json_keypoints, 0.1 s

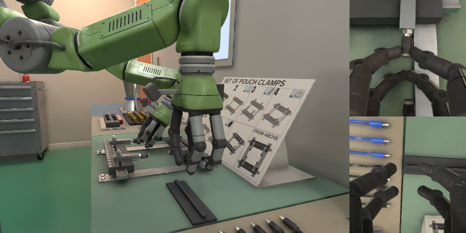R 428 -412 124, 0 0 -100, -9 100 0, 27, tips 19 -22 147, 18 21 147, -18 22 146, -18 -22 147. L 428 18 36, -57 2 -82, 4 100 0, 5, tips 18 8 145, 18 -13 146, -18 -6 145, -18 3 145. Base. Camera 263 -770 273, 33 93 -18, 94 -33 1
{"right": {"points": [428.1, -411.9, 243.8, 430.2, -434.8, 123.8, 426.1, -388.5, 123.9], "thumb": [18.5, -21.5, 146.5], "index": [18.4, 21.0, 147.0], "middle": [-18.4, 21.6, 146.4], "ring": [-18.4, -21.7, 146.7]}, "left": {"points": [496.6, 15.2, 134.5, 428.1, 30.6, 36.4, 427.2, 5.2, 36.3], "thumb": [18.2, 7.8, 144.5], "index": [18.4, -13.5, 146.3], "middle": [-18.4, -5.8, 144.8], "ring": [-18.4, 2.7, 144.9]}, "base": [0.0, 0.0, 0.000]}

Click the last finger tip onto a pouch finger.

{"right": {"points": [427.2, -411.8, 244.2, 429.4, -434.7, 124.2, 425.3, -388.5, 124.3], "index": [18.4, 21.5, 146.7], "middle": [-18.4, 21.4, 147.2], "ring": [-18.4, -22.3, 146.0]}, "left": {"points": [484.9, 14.9, 129.5, 415.7, 27.7, 31.9, 415.0, 7.7, 31.8], "thumb": [18.6, -30.2, 114.5], "index": [18.4, 41.5, 94.9], "middle": [-18.4, 42.8, 95.8], "ring": [-18.4, -45.4, 93.9]}, "base": [-0.1, 0.0, 0.000]}
